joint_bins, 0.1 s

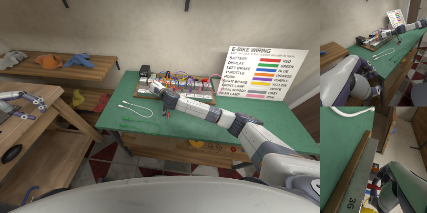R joints 50 27 -71 100 -9 -46 0, 656 -18 69, 88 -23 -42, 31 94 12, 1, tips 15 34 107, 19 55 110, 6 45 63, -10 43 56, -22 42 51. L joints 76 95 -80 83 147 -83 -49, 388 479 184, -25 -49 -84, -75 64 -15, 24, tips 15 -28 124, 21 -66 125, 4 -66 125, -12 -67 122, -27 -69 109. Torso joints 674. Base. Camera 122 -4 538, 61 -3 -79, -5 -100 0

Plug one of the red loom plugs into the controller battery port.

128 128 128 128 128 128 128 0 128 128 128 128 128 128 128 128 128 128 128 128 128 128 128 128 128 128 128 128 128 128 62 128 128 128 128 128 128 128 128 128 128 128 128 128 128 128 128 128 128 128
